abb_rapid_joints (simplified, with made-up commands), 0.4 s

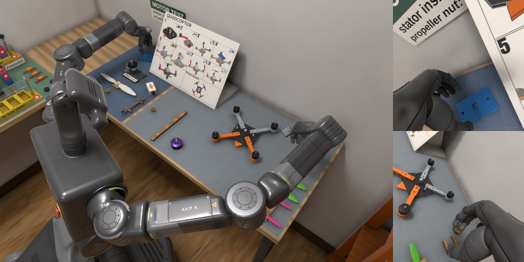R joints 114 35 -95 43 122 -74 -46, 676 -284 142, 0 0 -100, 61 79 0, 32, tips 15 23 124, 24 70 125, 7 70 125, -10 40 66, -21 39 60. L joints 103 70 -86 61 71 -65 28, 576 635 67, 0 0 -100, -83 -56 0, 62, tips 15 -9 125, 21 -85 126, 4 -85 125, -12 -86 122, -27 -88 109. Torso joints 188. Base. Camera 44 -594 935, 37 54 -76, 82 -57 0
T_ROB_R: MoveAbsJ [113.6,35.3,-95.4,42.6,122.1,-74.5,-46.3], v10, fine, tool0;
T_ROB_R: g_MoveTo 32.0;
T_ROB_R: Set_thumb [14.6,23.2,124.3];
T_ROB_R: Set_index [24.3,70.4,125.3];
T_ROB_R: Set_middle [6.7,70.1,125.2];
T_ROB_R: Set_ring [-9.7,40.2,66.3];
T_ROB_R: Set_little [-21.1,38.6,59.9];
T_ROB_L: MoveAbsJ [103.5,69.6,-85.7,61.0,71.0,-65.0,27.7], v10, fine, tool0;
T_ROB_L: g_MoveTo 61.8;
T_ROB_L: Set_thumb [15.1,-8.7,124.6];
T_ROB_L: Set_index [21.2,-85.4,125.6];
T_ROB_L: Set_middle [4.3,-85.4,125.3];
T_ROB_L: Set_ring [-12.4,-86.0,121.7];
T_ROB_L: Set_little [-27.3,-87.8,109.3];
Set_torso [188.2];
Set_base [0.0,0.0,0.0];

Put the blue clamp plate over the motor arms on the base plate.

T_ROB_R: MoveAbsJ [113.5,35.2,-95.4,42.5,122.1,-74.5,-46.3], v10, fine, tool0;
T_ROB_R: Set_thumb [14.8,23.1,124.3];
T_ROB_R: Set_middle [6.7,69.9,125.1];
T_ROB_R: Set_ring [-9.9,40.7,65.3];
T_ROB_R: Set_little [-20.9,38.6,60.0];
T_ROB_L: MoveAbsJ [104.5,69.9,-89.0,61.4,72.0,-63.1,28.6], v40, fine, tool0;
T_ROB_L: g_MoveTo 62.2;
T_ROB_L: Set_thumb [14.5,-8.2,124.6];
T_ROB_L: Set_index [21.2,-85.6,125.6];
T_ROB_L: Set_middle [4.3,-86.1,125.3];
T_ROB_L: Set_ring [-12.4,-85.4,121.7];
T_ROB_L: Set_little [-27.3,-87.5,109.4];
Set_base [0.0,-0.1,0.0];
